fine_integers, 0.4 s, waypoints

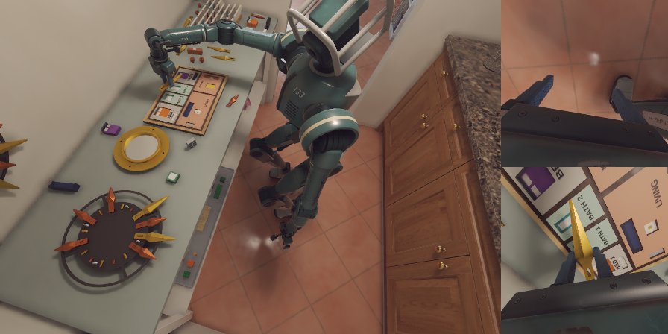R 614 -295 904, 0 1 -100, -74 68 0, 33. L 96 375 294, -1 1 -100, 0 -100 -1, 110. Base. Camera 396 606 1664, -11 -47 -88, -99 15 5
61412,-29463,90370,-12616,28706,55,3272,9552,37491,29443,-31324,-21,118,11000,0,0,0

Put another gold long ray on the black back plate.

61377,-29520,90399,-12606,28687,78,2262,9558,37478,29470,-31310,-22,109,11000,234,1768,418
